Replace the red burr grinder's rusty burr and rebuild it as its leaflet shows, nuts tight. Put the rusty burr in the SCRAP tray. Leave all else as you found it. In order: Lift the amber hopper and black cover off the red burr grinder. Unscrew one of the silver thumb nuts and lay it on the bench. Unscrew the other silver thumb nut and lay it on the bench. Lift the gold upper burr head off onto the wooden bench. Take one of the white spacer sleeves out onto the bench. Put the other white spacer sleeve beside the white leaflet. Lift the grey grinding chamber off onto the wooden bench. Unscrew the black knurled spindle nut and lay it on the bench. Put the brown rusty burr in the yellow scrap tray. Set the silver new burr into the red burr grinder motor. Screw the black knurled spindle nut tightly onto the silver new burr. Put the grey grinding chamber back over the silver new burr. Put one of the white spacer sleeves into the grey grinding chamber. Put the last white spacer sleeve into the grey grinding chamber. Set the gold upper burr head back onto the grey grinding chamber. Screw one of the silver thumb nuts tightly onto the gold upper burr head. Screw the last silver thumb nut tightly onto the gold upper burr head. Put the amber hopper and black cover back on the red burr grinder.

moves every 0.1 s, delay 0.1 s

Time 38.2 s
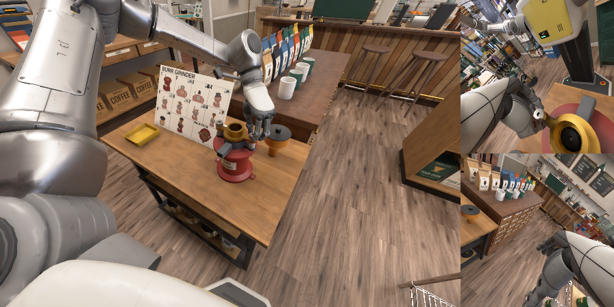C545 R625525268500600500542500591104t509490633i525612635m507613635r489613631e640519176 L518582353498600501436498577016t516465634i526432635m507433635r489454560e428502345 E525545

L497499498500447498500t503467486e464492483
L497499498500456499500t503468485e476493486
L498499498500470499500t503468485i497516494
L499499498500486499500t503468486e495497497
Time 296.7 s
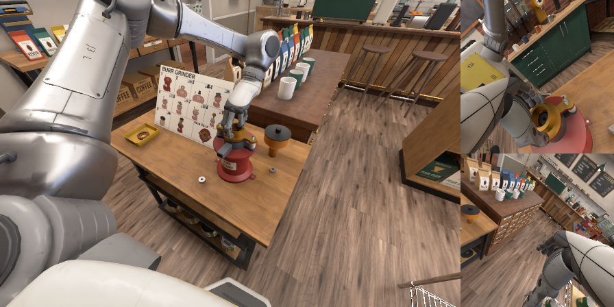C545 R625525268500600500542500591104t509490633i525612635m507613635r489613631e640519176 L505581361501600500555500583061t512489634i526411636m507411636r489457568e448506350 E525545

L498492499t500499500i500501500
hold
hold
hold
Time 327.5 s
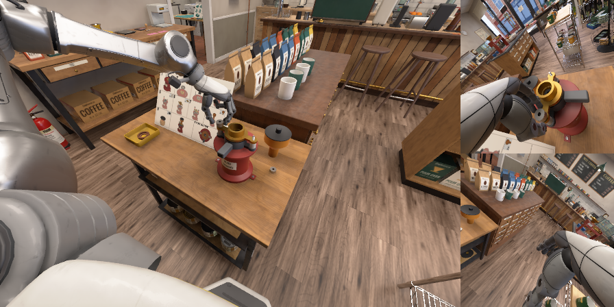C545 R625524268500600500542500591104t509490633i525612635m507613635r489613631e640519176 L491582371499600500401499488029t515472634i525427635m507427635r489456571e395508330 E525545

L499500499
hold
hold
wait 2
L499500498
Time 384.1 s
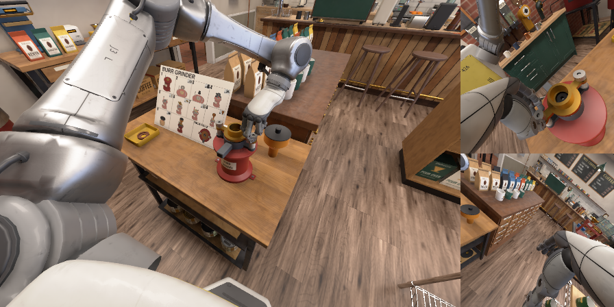C545 R625525268500600500542500591104t509490633i525612635m507613635r489613631e640519176 L518583353501600500577499563015t516466633i527434635m505434635r489454561e461506349 E525545

L499500499501555501500t502468487r500499500e516486491
L499499499501555500500t502468486m501515493
L499499499501555500500t502468486
L499499499501552501500t502468486e493485492
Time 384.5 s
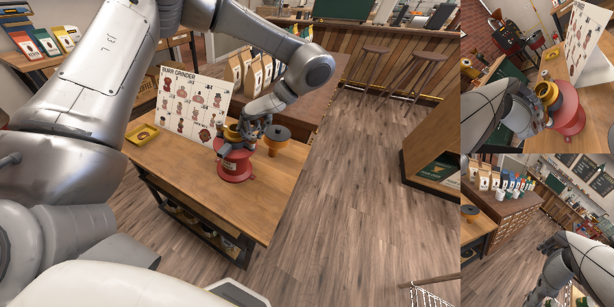C545 R625525268500600500542500591104t509490633i525612635m507613635r489613631e640519176 L518583353501600499599499485016t516466633i527434635m506434635r489453560e467501346 E525545

L499499500501543501500t502468486
L499499500500531500500t502468486i495518493
L499499500500516500500t502468487
Lt502468487
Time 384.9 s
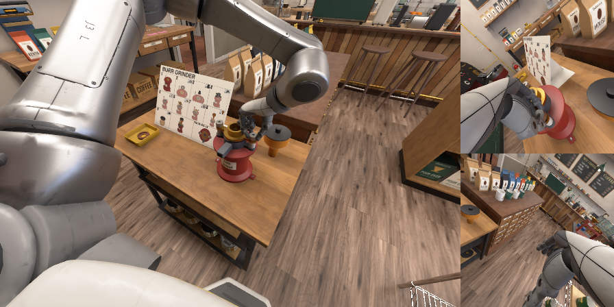C545 R625524268500600500542500591104t509490633i525612635m507613635r489613631e640519177 L519582353499600500575500434016t516466633i526434636m506434635r489453560e462495344 E525545

L499500500500501499500t502468486i497520492
Lt502468486
L499500500499501499500t502468486
L499500500499507499500t502468486
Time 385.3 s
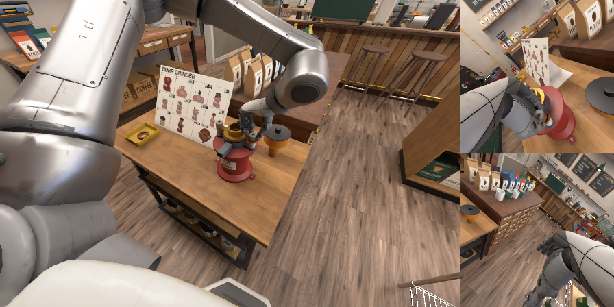C545 R625524268500600500542500591104t509490633i525612635m507613635r489613631e640519176 L518582353499600500574501433016t516466633i527434636m506434635r489453560e462495344 E525545

L499500500499515499500t502468486
L499500500500523498500t502468486
L498500500499528498500t502468487e479495499
L498500500499527499500t502469487
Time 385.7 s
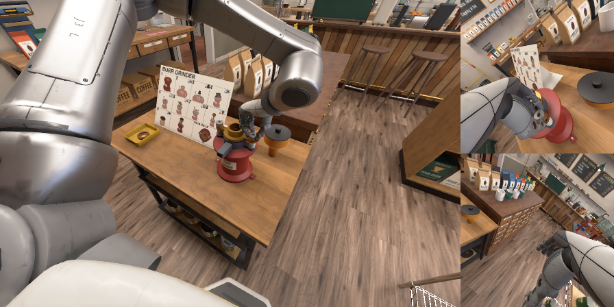C545 R625525268500600500542500591104t509490633i525612635m507613635r489613631e640519177 L518583353499600501550501414016t516466633i527434636m506434635r489453560e457493343 E525545

L499500500499522499500t502468486
L499499500499514499500t502468487
Lt502468486
Lt502468486
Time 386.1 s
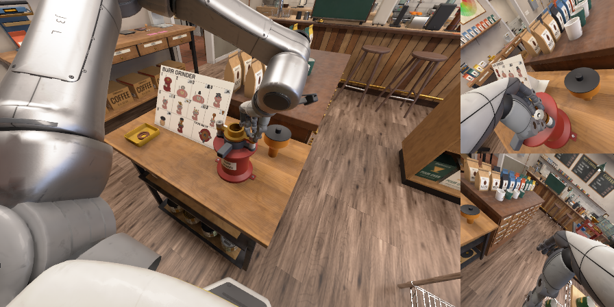C545 R625525268500600500542500591104t509490633i525612635m507613635r489613631e640519176 L519583353499600500531500405016t516466634i527434636m506434635r489453560e452493343 E525545

L500499500500501499500t502468486
Lt502467486
Lt502467486m500514493
L500499500500507499500t502467486
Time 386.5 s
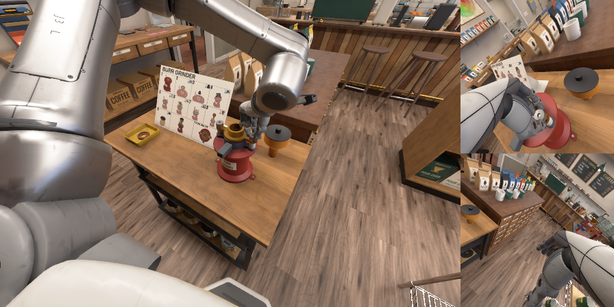C545 R625525268500600500542500591104t509490633i525612635m507613635r489613631e640519176 L518583353499600500530500405016t516467634i527434636m507434635r489453560e451493343 E525545

L500499500500515499500t502467486i495520492
L500499500500522499500t502468487
L500499499499527499500t502468486m499512494
L501499499500526499500t502467486
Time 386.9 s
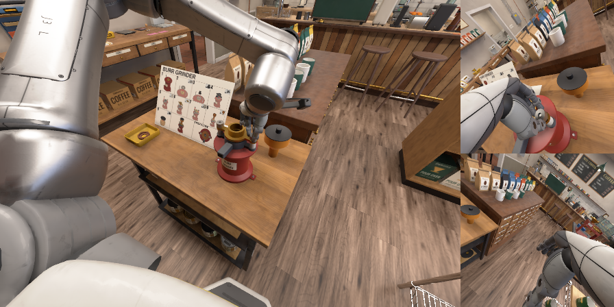C545 R625525268500600500542500591104t509490633i525612635m507613635r489613631e641519176 L518583353499600500500500400016t516466634i526432636m506437634r489453560e443494343 E525545

L502499499500523499500t502468486i496522491m500510495e477503498
L502498499500514499500t502468486
Lt501468486i497523491m501507496
L503498498499501499500t501469487
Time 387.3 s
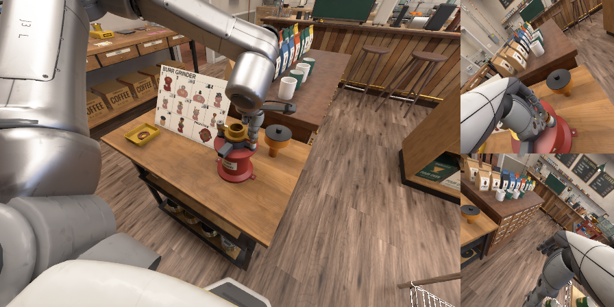C545 R625524268500600500542500591104t509490633i525612635m507613635r489613631e641519176 L518583353499600501479500402014t516466633i524432636m506439634r489453560e437494342 E525545

Lt501469487
Lt501469487
Lt500473489i497520492m500506497
L504498498500500500500t500488497i499509498m500502499
L504498498500499500500t500501500i501500500m500499500
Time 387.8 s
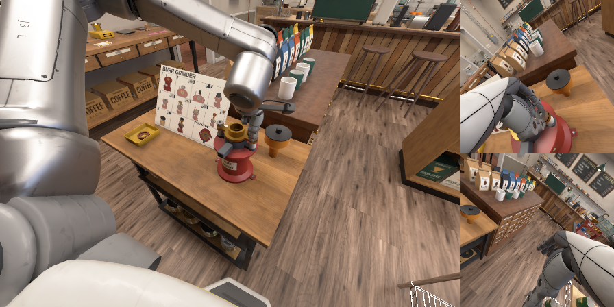C545 R625524268500600500542500591104t509490633i525612635m507613635r489613631e641519176 L518583353500600500479500402014t516466633i525432636m506439634r489453560e436495342 E525545

Li500499500
Lm500499500
Lt500500499i499499500m500498500
Lt500501500i500498500m501497500
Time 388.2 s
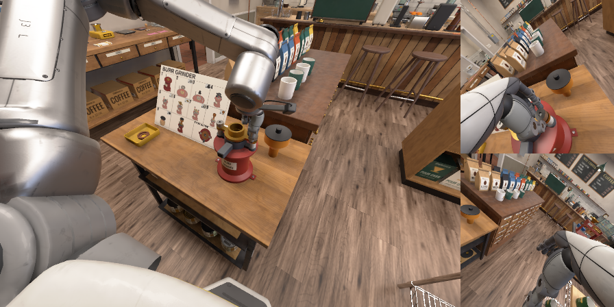C545 R625524268500600500542500591104t509490633i525612635m507613635r489613631e641519176 L518583353499600500479500402018t516468634i525430636m505438634r489453560e436494342 E525545

Lt499505500i500495500m501492500r500501502
Li500497499m501491500r500502505
L499494499i500499499m501491500r500501506
L498489499t500500501m501496501r500501506
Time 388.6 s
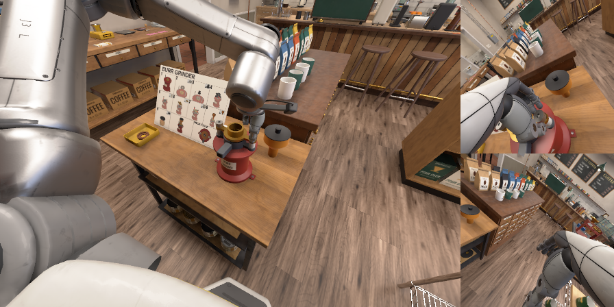C545 R625525268500600500542500591104t509490633i525612635m507613635r489613631e640519176 L518582353499600500479500402030t515473634i525426635m507426634r489455565e435494342 E525545

L498487499m500500501r500501505
L498488499r500502504
L499492499t500499500
L499496500m500501500
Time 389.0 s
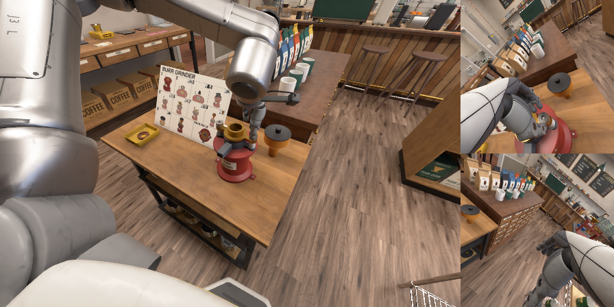C545 R625525268500600500542500591104t509490633i525612635m507613635r489613631e640519176 L518577352500600500479500402030t515472635i525426635m507426635r489456570e434493341 E525545

Lr500500501
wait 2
Lt499505501i501493501m500497501
Lt496524502i502470498m500481500r499499511
Lt493547494i501450489m500456493r498481537
